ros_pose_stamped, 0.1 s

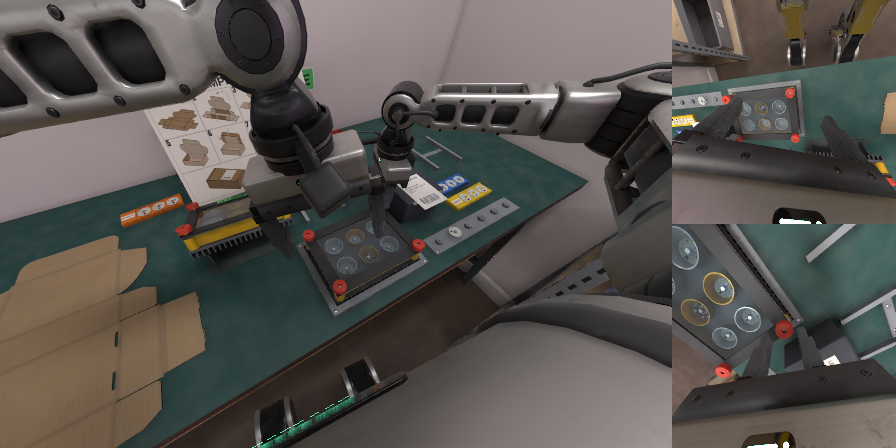R 431 -285 90, 0 0 -100, 96 -29 0, 36. L 273 -91 226, -14 -18 -97, 24 95 -21, 110. Base. Head -23 50. Camera 111 -30 459, 59 -25 -77, -39 -92 0
right_pose: {position: {x: 0.4315, y: -0.2851, z: 0.0904}, orientation: {x: -0.804, y: -0.594, z: -0.001, w: 0.002}}
right_gripper: {position: 0.0360}
left_pose: {position: {x: 0.2733, y: -0.0914, z: 0.2262}, orientation: {x: -0.130, y: -0.985, z: 0.099, w: 0.060}}
left_gripper: {position: 0.1100}
base: {forward: 0.0000, left: 0.0000, turn_left: 0.000}
head: {pan: -0.396, tilt: 0.871}

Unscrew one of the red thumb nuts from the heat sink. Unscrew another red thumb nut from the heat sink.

right_pose: {position: {x: 0.4315, y: -0.2849, z: 0.0905}, orientation: {x: -0.804, y: -0.594, z: -0.001, w: 0.002}}
left_pose: {position: {x: 0.2676, y: -0.0947, z: 0.2161}, orientation: {x: -0.200, y: -0.978, z: 0.051, w: 0.029}}
